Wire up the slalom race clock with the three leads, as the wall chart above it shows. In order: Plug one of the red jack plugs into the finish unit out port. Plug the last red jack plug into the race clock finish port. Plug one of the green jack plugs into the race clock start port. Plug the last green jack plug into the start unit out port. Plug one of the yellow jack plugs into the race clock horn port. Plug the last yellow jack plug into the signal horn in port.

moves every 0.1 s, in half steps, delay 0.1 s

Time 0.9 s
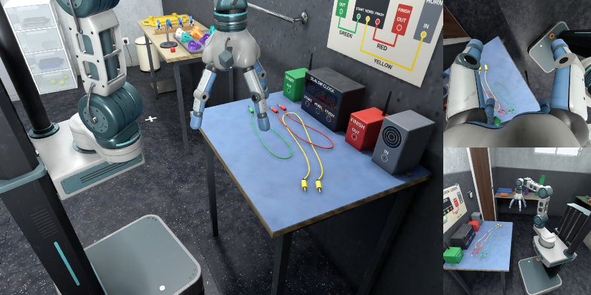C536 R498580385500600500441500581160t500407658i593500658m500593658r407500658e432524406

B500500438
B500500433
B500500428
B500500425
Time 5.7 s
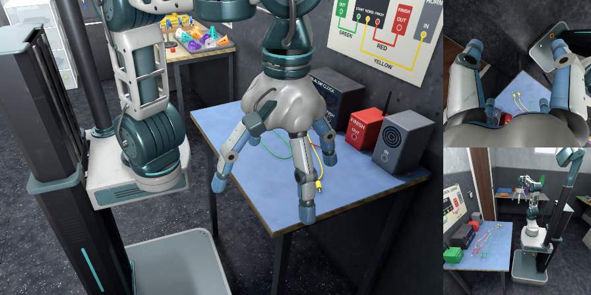C536 R518580339500600500469500595160t500407658i593500658m500593658r407500658e460524379

B500500567
B500500561
B500500554
B500500546
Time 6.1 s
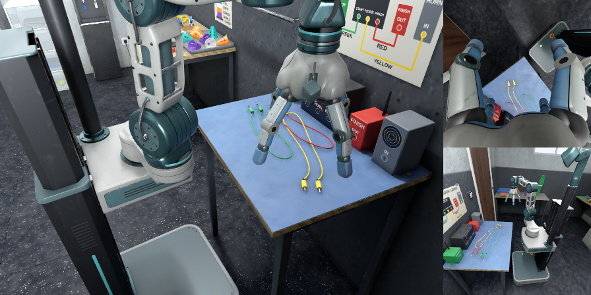C536 R531580359500600500450500587160t500407658i593500658m500593658r407500658e467524386

B500500538
R500500498 B500500529
B500500520
B500500510
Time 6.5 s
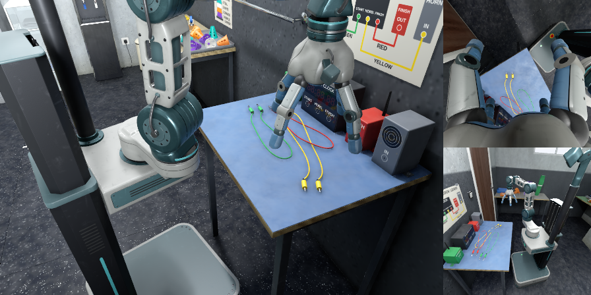C536 R537580371500600500441500581160t500407658i593500658m500593658r407500658e470524392

R498502498
hold
hold
hold
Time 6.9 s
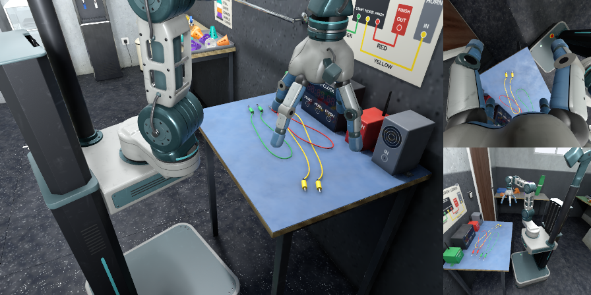C536 R537580371500600500440500580160t500407658i593500658m500593658r407500658e471524392

Rt500502499i503500498m500503498r497500498
Rt500512503i493500502m500493502r507500502
Rt500526507i485500505m500485505r515500505
Rt500526506i485500505m500485505r515500505
Rt500527503i485500504m500485504r515500504
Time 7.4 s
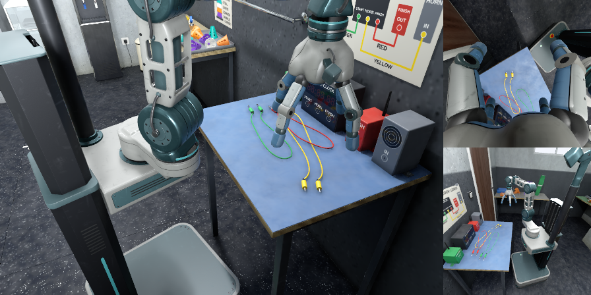C536 R537580371500600500440500580152t500418660i589500659m500589659r411500659e471524392

Rt500527500i485500503m500485503r515500503
Rt500526499i485500503m500485503r515500503
Rt500526496i485500502m500485502r515500502
Rt500519495i485500501m500485501r515500501
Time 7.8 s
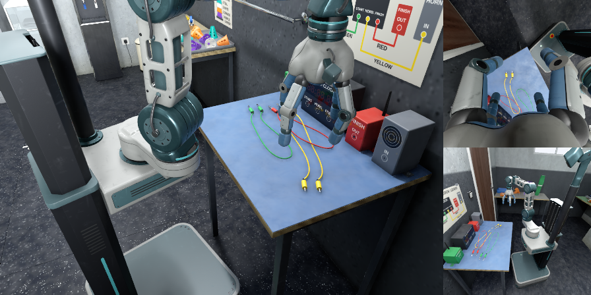C536 R537580371500600500440500580099t500453663i571500664m500571664r429500664e471524392

Rt500513495i485500501m500485501r515500501
Ri485500500m500485500r515500500
Ri485500499m500485499r515500499
R502502504500502500500t500503498i510500498m500510498r490500498
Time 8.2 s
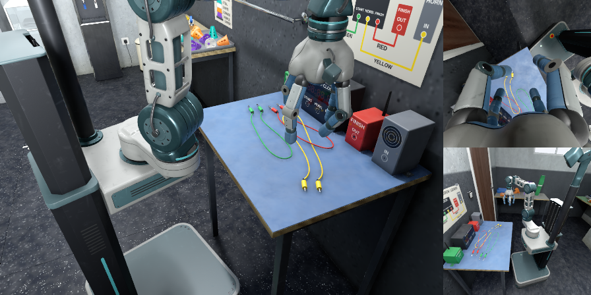C536 R537580371500600500440500580060t500473658i552500665m500552665r448500665e471524392

R512510514502510500500t500501500i494500496m500494496r506500496
R524522528506522498500i478500493m500478493r522500493e522500516
R540540548510538498500
R552552568514552498500
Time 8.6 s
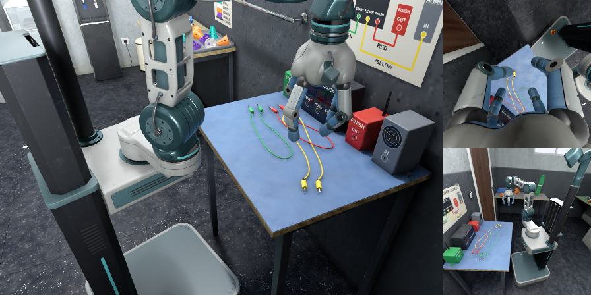C536 R540583374501600502447499585053t500474657i546500662m500546662r454500662e473524394

R557558584516558502500
R555560596520560504500
R551560606520560506500
R543558610520558510500
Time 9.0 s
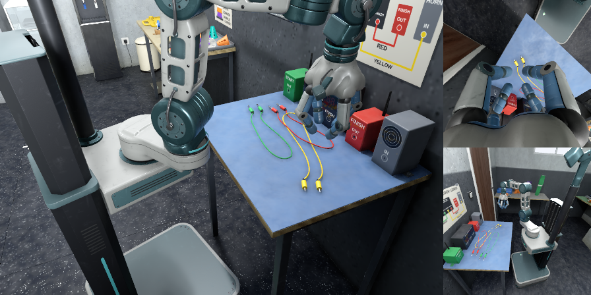C536 R553597394503599515491485599034t500474658i527500657m500527657r473500657e485525399

R537556612520556514500
R533554614522554516500
R527552618522554520500
R521550620520552522500
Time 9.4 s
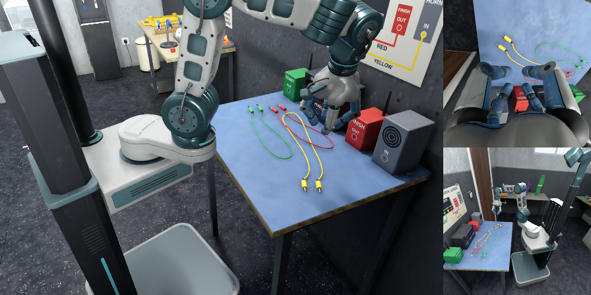C536 R561608419500596529533473590033t500474658i527500657m500527657r473500657e496527405

R517550620518550526500
R513548622518548530500
R509544622518548532500
R505544624516548534500
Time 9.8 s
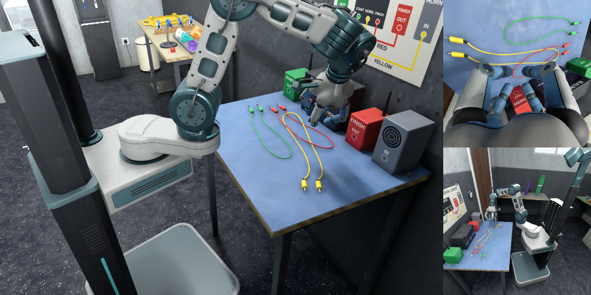C536 R564618442495591540565473571033t500474658i527500657m500527657r473500657e505529412

R499542624514548538500
R497542624512548542500
R495540624512546546500
R491538624510546548500
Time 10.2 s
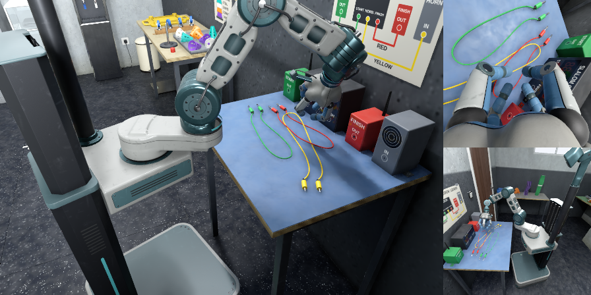C536 R564628472485583554593493536033t500474658i527500657m500527657r473500657e521538425

R487538626506546552500
R485536624504544554500
R485534616504540554500
R485528602502536550500
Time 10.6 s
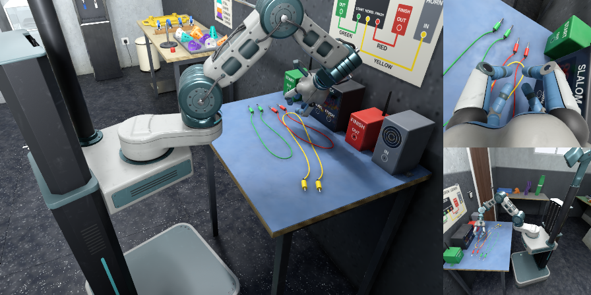C536 R560636499474572564595531505033t500474658i527500657m500527657r473500657e532550438

R488520578500528538500
R492514552500518526500
R496506524502510512500
R500502506
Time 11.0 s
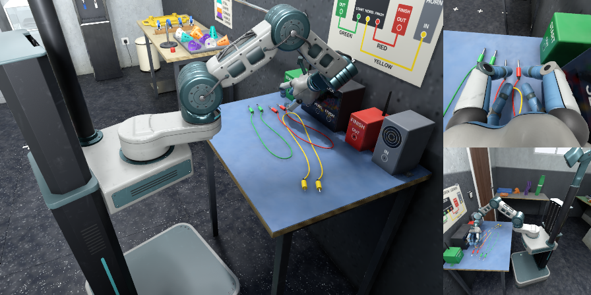C536 R558639514468565568584553489033t500474658i527500657m500527657r473500657e536556445

hold
hold
R496508514
R490516528
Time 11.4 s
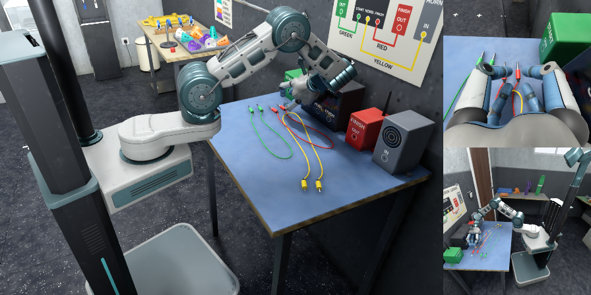C536 R558640514468564570583554488033t500474658i527500657m500527657r473500657e536557445

R484522540500498500500
R486526542500498500500
R490524532
R494524516
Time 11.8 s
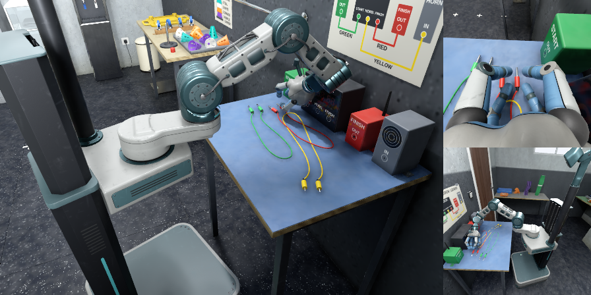C536 R555644522467564569583554489033t500474658i527500657m500527657r473500657e536560450

R498520504
R500518502
R500516502
R500512500
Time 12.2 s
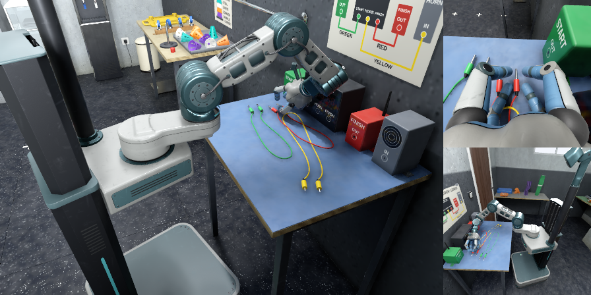C536 R555649524467564569583554489033t500474658i527500657m500527657r473500657e537563452

hold
R500502500
hold
hold
R500502500t500506500i495500500m500496500r504500500
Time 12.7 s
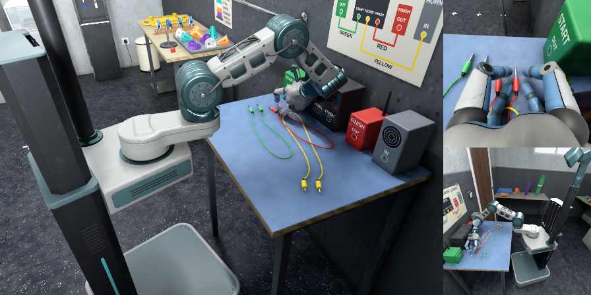C536 R555650524467564569583554489033t500474658i527500657m500526657r474500657e537563452

R498506500
Ri495500500m500496500r504500500
R500506502t500506500i495500500m500496501r504500501
R500506502t500506500i495500500m500499501r503500501
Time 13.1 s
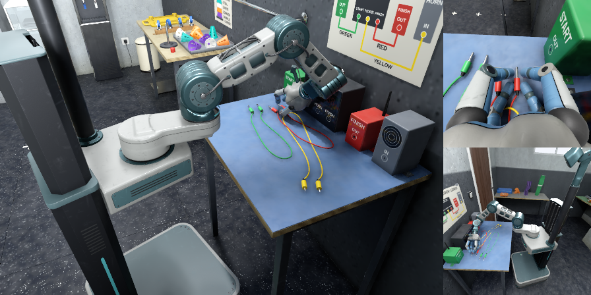C536 R555651524467564569583554489023t500480658i522500657m500521657r479500657e537564452

R500506502t500506500i495500500m500502501r498500501
R500508502t500506500i495500500m500503500r497500500
Rt500506500i495500500
Rt500506500i495500500
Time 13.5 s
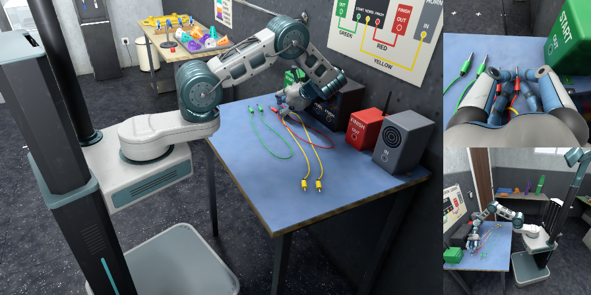C536 R555651524467564569583554489013t500488658i516500657m500520656r480500656e538564453

Rt500506499i495500500
Ri495500500
Ri494500499
Rt500503499i493500499
Rt500492499i504500498m500496501r504500501
Ri504500499m500495502r505500502
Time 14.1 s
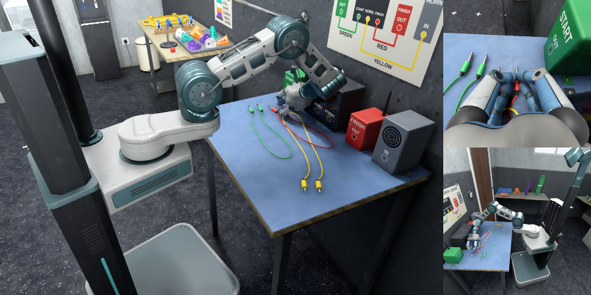C536 R555651524467564569583554489010t500491658i512500659m500520656r480500656e538564453

Rm500494501
Rm500495501r505500501
Rm500494499
R498510504r506500499
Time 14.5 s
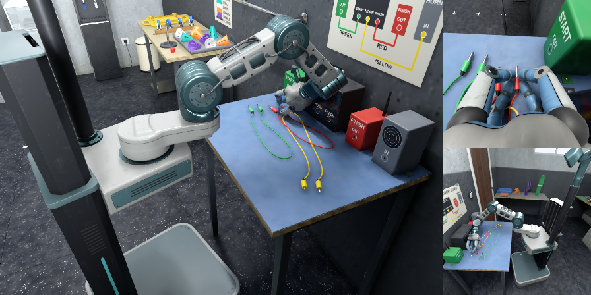C536 R555651524467564569583554489016t500484657i516500658m500519659r481500659e538564452

Rm500494498r506500498
Rm500493497
R498508504r506500497
R498500504m500492497r507500497
R496488504r507500496
R494470502m500491496
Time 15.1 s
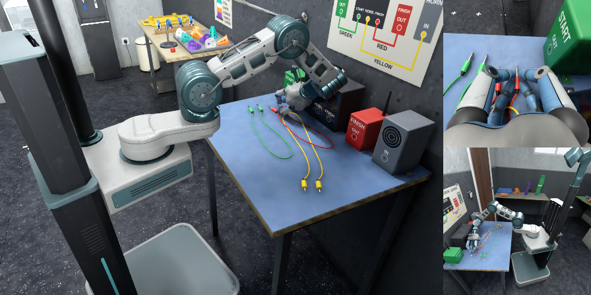C536 R555650524467564569583554489017t500484657i516500658m500519660r481500659e537563453

R496458498r508500495
R498458498m500490494r509500495
R498466498
R498482498m500490494r510500495
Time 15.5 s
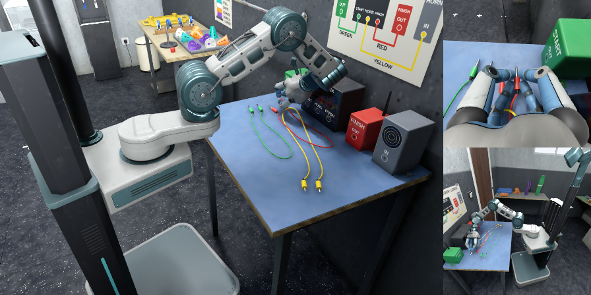C536 R554642524467564569583554489016t500484657i516500658m500519659r481500658e534557452

R500494498m500489494
Rr510500495
hold
Rm500488494r511500495
R498494498
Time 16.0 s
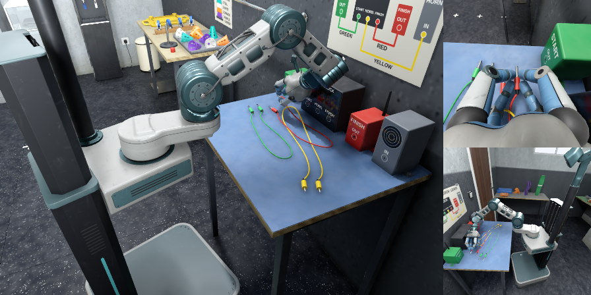C536 R554641524467564569583554489016t500484657i516500658m500519658r481500658e534557451

R492480492500502500500m500487494
R494472476500512500500r512500494
R508480446500530500500m500486494
R522494420500546500500r513500494
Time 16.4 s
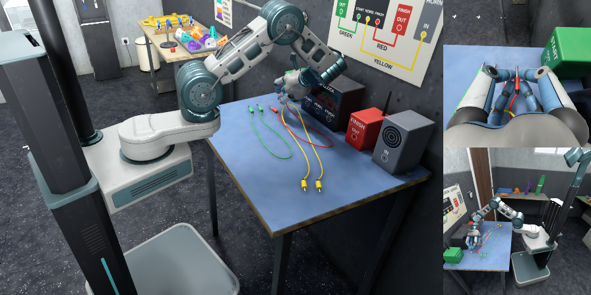C536 R553637520472564571583554484016t500484657i516500658m500519658r482500658e530549447

R525502408500554500500
R527502408500558500500m500485493
R527502408500558500500r513500494
R527502406498556500500r514500494
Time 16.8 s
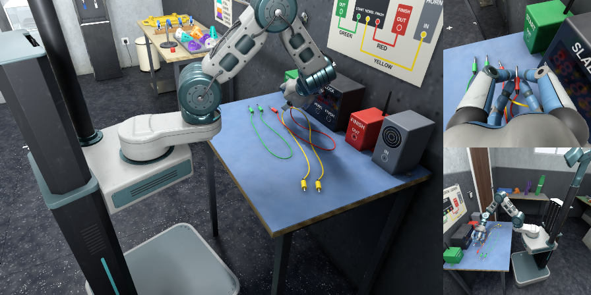C536 R560637501503564577569554452016t500484657i516500658m500519658r482500658e522540434

R527504408498556502500m500484493
R529504410500558502500m500484492
R529504410500558500500
R525502416500554500500r515500493
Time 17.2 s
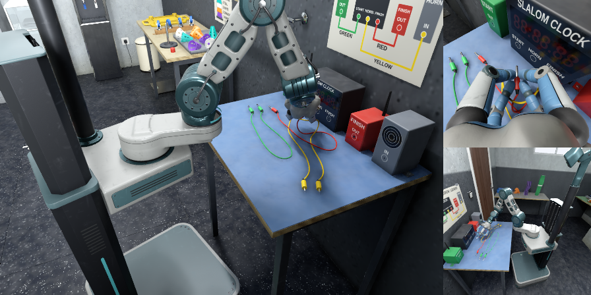C536 R567638481534564569543555428016t500484657i516500658m500518658r482500658e516535425

R520502436498542500500m500483491
R518502452498530500500
R516502460498526500500
R516500456500530500500m500482491r516500492e482498508
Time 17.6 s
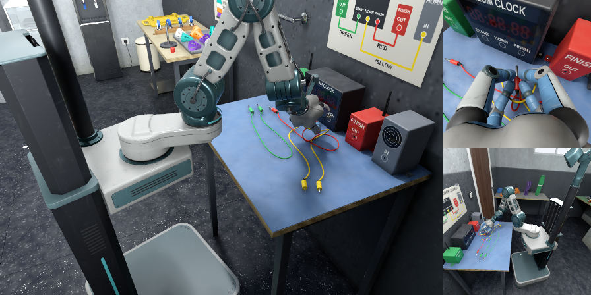C536 R571638468551564557522554419016t500484657i516500658m500518658r482500658e513533424

R520502440500540500500e474500518
R526504428500548500500e472502524
R534508432498546500500m500481490e484506526
R536514452498536500500e498512526
